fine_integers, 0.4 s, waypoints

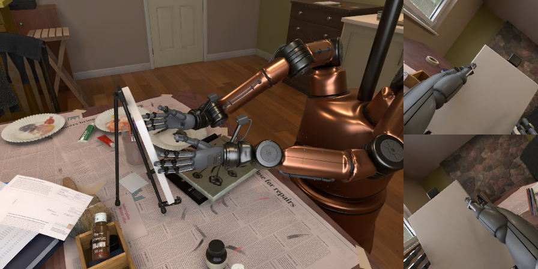R 758 -45 932, 62 78 7, 77 -62 15, 31, tips 58 74 73, 27 113 88, 5 122 93, -18 114 89. L 771 47 939, 48 -88 3, -87 -48 -7, 31, tips 57 -74 72, 28 -113 88, 5 -121 93, -18 -114 89. Camera 977 580 1315, -39 -76 -52, -88 47 -1
75789,-4541,93169,-15911,-9228,-18337,3091,5773,7395,7251,2734,11340,8807,458,12153,9329,-1816,11394,8894,77116,4674,93919,15287,-9745,16354,3076,5735,-7399,7249,2773,-11344,8805,456,-12125,9316,-1812,-11394,8924

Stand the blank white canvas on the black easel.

76036,-3795,91981,-15604,-9400,-18255,1598,5784,7406,7256,2748,11353,8794,563,11171,10025,-1730,10622,9447,77138,3704,92793,15015,-9892,16208,1588,5763,-7385,7246,2780,-11358,8793,486,-11260,10034,-1717,-10566,9533
